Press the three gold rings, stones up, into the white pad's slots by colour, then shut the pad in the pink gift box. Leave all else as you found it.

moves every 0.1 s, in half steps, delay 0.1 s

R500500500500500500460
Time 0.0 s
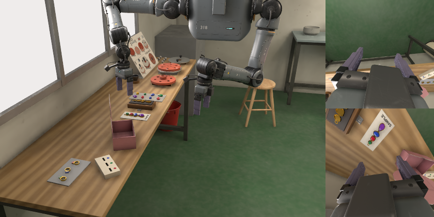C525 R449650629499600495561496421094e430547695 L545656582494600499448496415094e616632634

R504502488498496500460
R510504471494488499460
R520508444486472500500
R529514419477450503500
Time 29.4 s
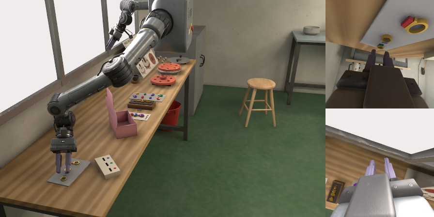C525 R410619745444583500478485597028e488559807 L401682497507567426600500510025e456592534

hold
hold
hold
L500506500
L500510498502498500500
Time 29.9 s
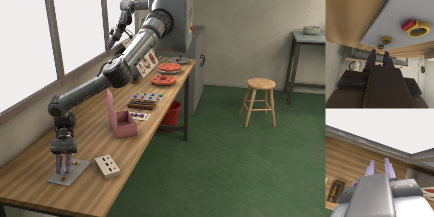C525 R410619745444583500478485597028e488559807 L401682497507567426600500510025e456593535

L503516496502496500500
L501518496
L500514498
L500508500
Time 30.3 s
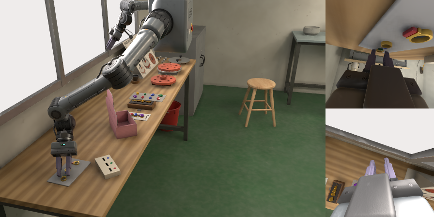C525 R410619745444583500478485597028e488559807 L401686496509567426599500511025e456594536

L500504500
hold
L502504502500500500475
hold
hold
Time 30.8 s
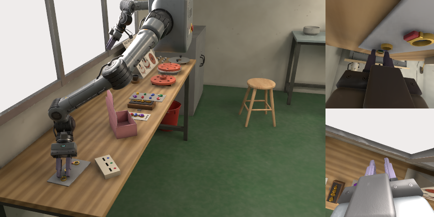C525 R410619745444583500478486597028e488559807 L401686496509567426599500512025e456594536

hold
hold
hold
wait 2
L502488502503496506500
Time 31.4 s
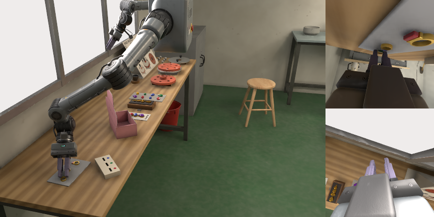C525 R410619745444583500478486597028e488559807 L401686496509567426599500512015e456594536

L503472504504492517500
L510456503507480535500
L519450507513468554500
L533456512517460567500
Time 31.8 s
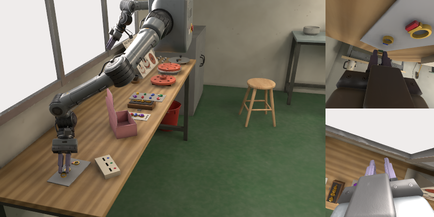C525 R410619745444583500478486597028e488559807 L403679497502571430595519523016e463585529

L544468520522454574500
L551480525526452574500
L555486528531452573500
L557490530535450571500
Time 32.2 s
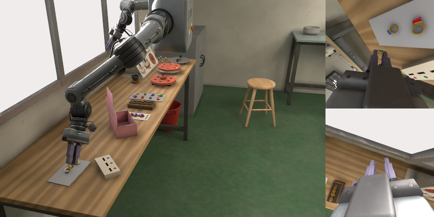C525 R410619745444583500478486597028e488559807 L413673501483578440559557557015e473559522

L557494528539450568500
L557496528544450566500
L559496528546448565500
L559496526550448561500
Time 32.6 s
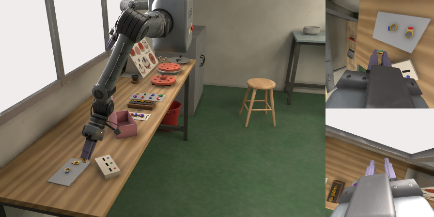C525 R410619745444583500478486597028e488559807 L425672508463581454502550586015e476541523

L559498526551450559500
L561504528544458550500
L559510528537468539500
L544514520523482523500
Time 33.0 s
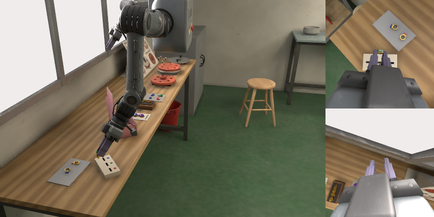C525 R410619745444583500478486597028e488559807 L438672514445576466457510590015e477544522

L525516509509494509500
L510512503502498502500
L502508500
L500504500500500500500
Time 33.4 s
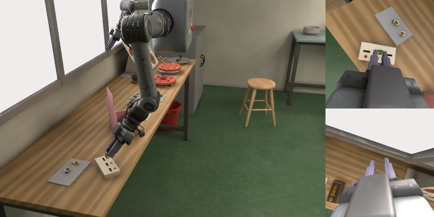C525 R410619745444583500478485597028e488559807 L443674516442575468452500588015e478549522

hold
hold
L500504498
L500510498
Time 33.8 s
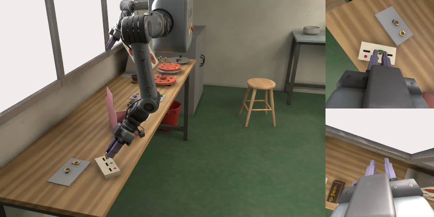C525 R410619745444583500478485597028e488559807 L443675516442575468452500588015e478549522

L498516498500500502500
L498520498498500502500
L500520498
L500518500
